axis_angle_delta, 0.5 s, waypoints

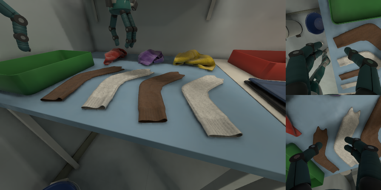R 617 -102 126, 1 0 -100, -87 -50 -1, 56, tips 0 -37 146, 12 36 147, -12 36 147. L 487 176 142, 2 0 -100, 69 -72 1, 56, tips 0 37 145, 12 -36 147, -12 -36 147. Base. Head -20 35. Camera 182 -30 176, 77 -28 -58, -34 -94 0

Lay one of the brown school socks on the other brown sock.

right position: 1.8 1.2 -3.0; rotation: 0.03 -0.02 1.00 32.6; gripper: 5.5; thumb: 0.0 0.0 0.0; index: 0.0 0.1 0.0; middle: 0.0 0.1 0.0
left position: 0.2 -2.0 -3.2; rotation: -0.07 -0.10 0.99 11.1; gripper: 5.5; thumb: 0.0 0.0 0.1; index: 0.0 0.0 -0.1; middle: 0.0 0.0 -0.1
base: 0.0 0.0 0.0
